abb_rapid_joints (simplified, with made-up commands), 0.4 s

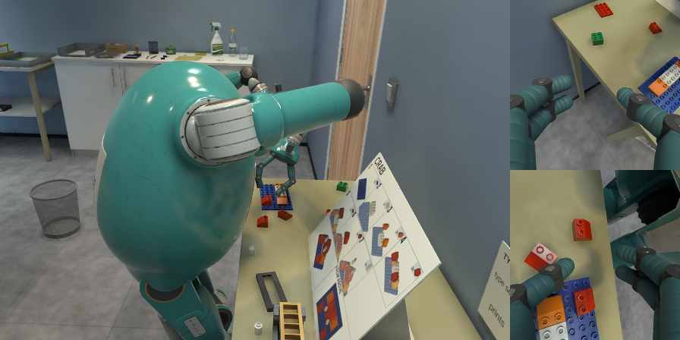R joints 112 3 -99 78 133 -90 -80, 229 75 887, -51 -40 -76, -85 33 40, 42, tips 0 -30 145, 12 29 146, -12 29 147. L joints -5 60 32 118 103 -74 48, 377 365 970, 46 -62 -64, -81 -59 -1, 45, tips 0 31 146, 12 -31 146, -12 -30 147. Torso joints 466. Base. Camera -91 -897 1422, 25 87 -43, 97 -26 2
T_ROB_R: MoveAbsJ [111.5,3.4,-99.4,78.0,133.1,-89.6,-80.0], v10, fine, tool0;
T_ROB_R: g_MoveTo 41.6;
T_ROB_R: Set_thumb [0.0,-30.0,145.1];
T_ROB_R: Set_index [11.5,28.7,146.5];
T_ROB_R: Set_middle [-11.5,28.8,146.9];
T_ROB_L: MoveAbsJ [-5.2,60.0,31.6,118.2,102.7,-74.2,47.6], v10, fine, tool0;
T_ROB_L: g_MoveTo 44.8;
T_ROB_L: Set_thumb [0.0,31.4,145.8];
T_ROB_L: Set_index [11.5,-30.6,146.4];
T_ROB_L: Set_middle [-11.5,-30.5,146.8];
Set_torso [465.9];
Set_base [0.0,0.0,0.0];

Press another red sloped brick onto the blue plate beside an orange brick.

T_ROB_R: MoveAbsJ [110.3,9.4,-101.5,83.1,138.4,-83.6,-67.1], v60, fine, tool0;
T_ROB_R: g_MoveTo 41.8;
T_ROB_R: Set_thumb [0.0,-30.1,145.1];
T_ROB_R: Set_index [11.5,28.6,146.4];
T_ROB_R: Set_middle [-11.5,28.9,146.8];
T_ROB_L: MoveAbsJ [-5.2,60.0,31.8,118.3,102.8,-74.2,47.6], v10, fine, tool0;
T_ROB_L: Set_index [11.5,-30.7,146.3];
T_ROB_L: Set_middle [-11.5,-30.6,146.8];
Set_base [-0.2,0.3,0.0];
